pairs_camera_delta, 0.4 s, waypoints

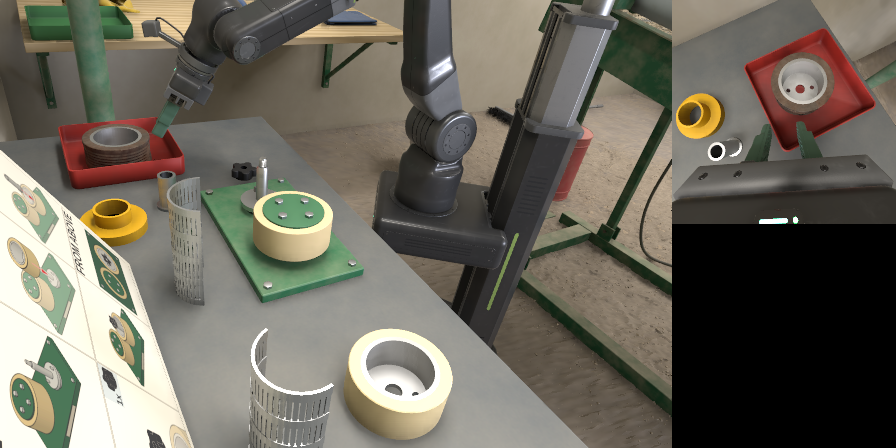R -318 -182 912, -58 70 41, -12 -57 81, 35. Camera 494, 11 -82 -56

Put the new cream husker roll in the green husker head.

position x=+103 y=+51 z=-89 rotation rx=+0.9 ry=-9.2 rz=-6.2
